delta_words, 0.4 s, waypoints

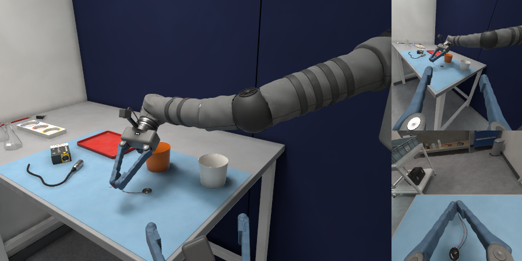R -205 388 642, -33 56 -76, -92 0 40, 0. L 0 297 352, -11 7 99, 99 -2 11, 124. Camera 464, 0 36 93, 100 1 0

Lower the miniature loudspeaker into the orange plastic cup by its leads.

R right 47 up 147 away 69 tipaway 3 tipright 2 L right 0
